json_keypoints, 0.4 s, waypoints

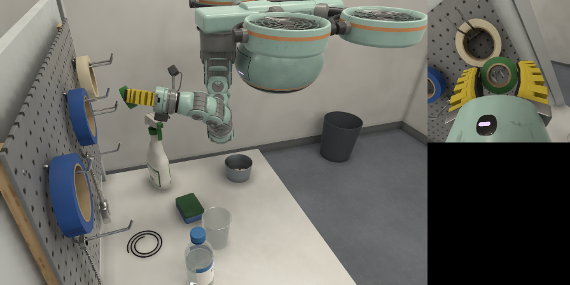R 574 275 380, 95 -24 19, -15 -91 -39, 56. Camera 575 1078 736, -23 -80 -55, -96 28 0
{"arm": {"points": [459.8, 304.5, 357.6, 579.8, 309.9, 395.2, 568.2, 240.9, 365.4]}}

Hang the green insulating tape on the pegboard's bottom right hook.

{"arm": {"points": [471.6, 313.7, 353.7, 590.5, 312.7, 390.4, 579.6, 252.8, 364.5]}}
